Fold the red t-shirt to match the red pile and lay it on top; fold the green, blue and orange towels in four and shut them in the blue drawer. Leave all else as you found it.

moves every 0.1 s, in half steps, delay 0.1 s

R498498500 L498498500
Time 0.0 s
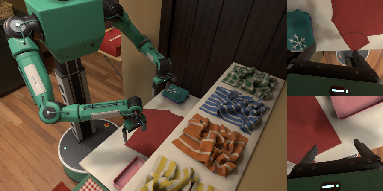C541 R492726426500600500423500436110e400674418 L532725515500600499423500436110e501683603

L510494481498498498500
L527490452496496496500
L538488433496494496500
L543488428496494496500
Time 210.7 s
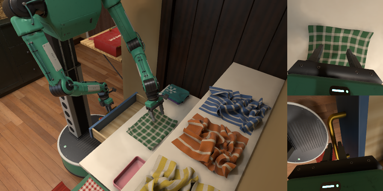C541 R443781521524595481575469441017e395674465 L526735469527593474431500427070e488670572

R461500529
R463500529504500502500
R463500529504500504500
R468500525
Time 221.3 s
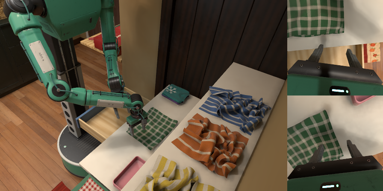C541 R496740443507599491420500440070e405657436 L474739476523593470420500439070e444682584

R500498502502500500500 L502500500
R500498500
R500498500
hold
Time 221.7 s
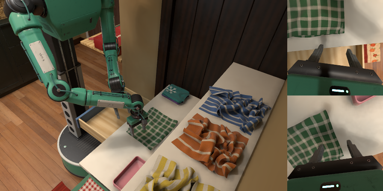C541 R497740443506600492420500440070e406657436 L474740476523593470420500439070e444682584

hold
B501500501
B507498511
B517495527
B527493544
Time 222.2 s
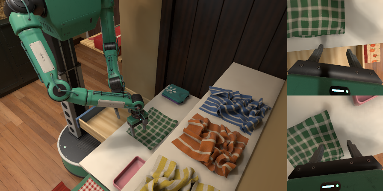C541 R500740444507599492422501438070e412657434 L476739477524593471422500438070e445682583

B534491555
B536491557
B533492553
L495496506 B525494540
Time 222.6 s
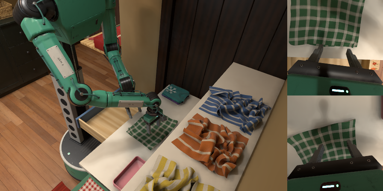C541 R526741451508600494433501426070e440657427 L498740479528593475433500426070e448682580

B514496523
hold
hold
hold
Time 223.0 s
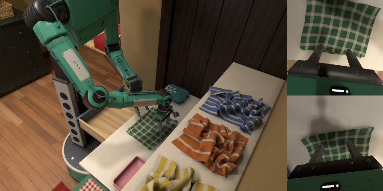C541 R533740456508599494438500422070e447657426 L503739482529593477438500422070e448682580

hold
hold
R502520500500500500492 L504520496500500500492
R500536502 L505538492
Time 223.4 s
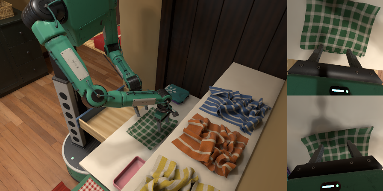C541 R534741455508600494438500422068e447657427 L504740482529593477438500422070e449682579

R500544504 L507542491
R502542502498500500500 L509542491
R502548502 L507546495
R500548502 L504544498
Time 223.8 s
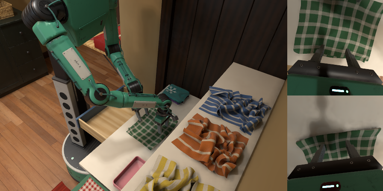C541 R534751456508599493438500422062e450658434 L506751479529593477438500422062e451681575

R498530500 L500526500
hold
hold
hold
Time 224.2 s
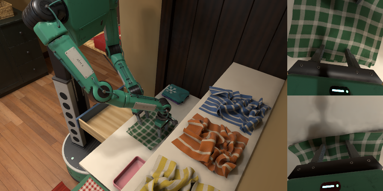C541 R535757456508599493438500422062e451659437 L506755479529593477438500422062e451681574

hold
hold
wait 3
R498500502 L498500500
R498504502 L498504500
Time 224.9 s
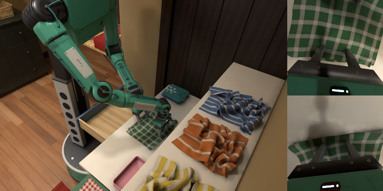C541 R534757456508599493438500422062e451659437 L506756479529593477437500422062e451681574

hold
hold
hold
R500500500
R500504500
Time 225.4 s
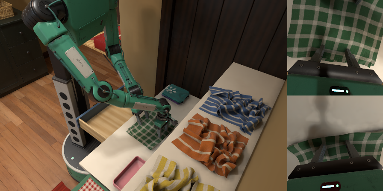C541 R534758456508599493438500422062e451659438 L506756479529593476437500422062e451681574

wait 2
L498504502
L498506502
L498508502
hold
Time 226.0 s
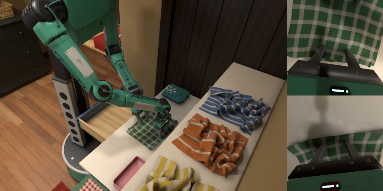C541 R535758456508599493438500422062e451659438 L506756479529593476437500422062e451681574

hold
R498502502500500500491 L498506502502500500490
L498506502502500500490
R498502500
hold
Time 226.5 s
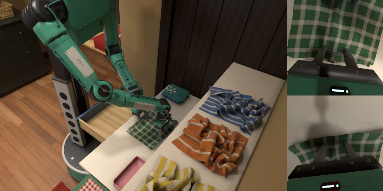C541 R535758456508599493438500422053e451659438 L506756479529593476437500422052e451681573

R496502500500500500494 L500508504500500500494
hold
hold
hold
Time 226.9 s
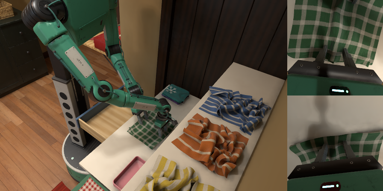C541 R535758456508599493438500422047e451659438 L506756479529593476437500422047e451681574

R498502500500500500492 L500506504502500500493
hold
hold
hold
R498502500500500500493 L498508502500500500493
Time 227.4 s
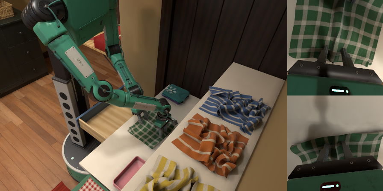C541 R535758456508599493438500422039e451659438 L506756479529593476437500422040e451681573

hold
L498506504
hold
R496502500500500500493 L498508504502500500492
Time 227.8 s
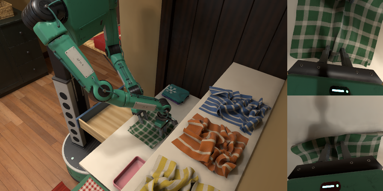C541 R535758456508599494438500421032e451659438 L506756479529592476437500422033e451681574

hold
R498502500
hold
R498502500500502500493 L498508504502500502493
hold
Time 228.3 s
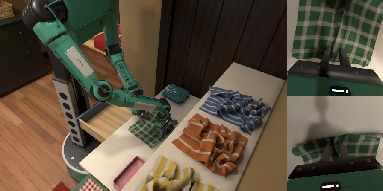C541 R535758456508599494438500422019e451659438 L506756479529593476437500422019e451681573

hold
L498506504500500500500
R496502500500500500492 L498506504500500500493
hold
hold
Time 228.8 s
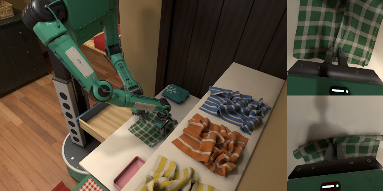C541 R535758456508599494438500422011e451659438 L506756479529593476437500422015e451681573

hold
R496502500500500500494 L500508504502500500493
R496502500500500500494 L498508504502500500493
L498506504500500500494
